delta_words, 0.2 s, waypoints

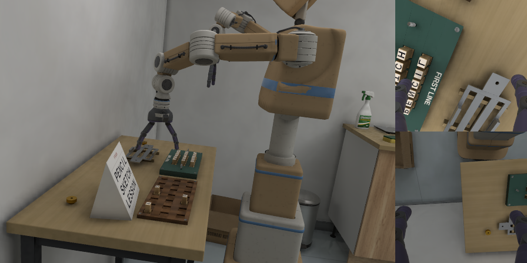R 79 136 1587, 0 100 0, -19 0 -98, 126, tips 0 -74 146, 0 74 147. L -111 357 1205, 0 100 0, -93 0 -36, 126, tips 0 75 146, 0 -74 147. Base. Camera 443, 2 23 97, 99 -11 0

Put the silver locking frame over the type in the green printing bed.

R near 1 tipaway 0 L near 1 tipaway 0t500500500i500501500 B503521460
